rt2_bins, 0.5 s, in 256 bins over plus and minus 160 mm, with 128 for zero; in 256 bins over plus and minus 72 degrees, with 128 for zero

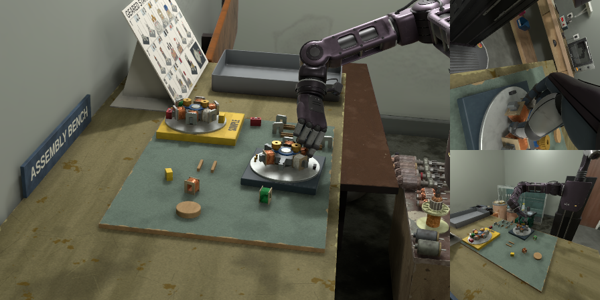R 384 -291 62, 31 17 -94, -47 88 0, 21, tips 13 16 105, 13 61 106, 6 38 56, -9 35 49, -19 34 44. Base. Camera 245 1136 734, 19 -88 -43, -97 -22 3

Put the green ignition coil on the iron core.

0 130 133 153 126 131 125 194 127 129 128 128 128 128 128 127 132 128 128 130 129 127 130 128 128 128
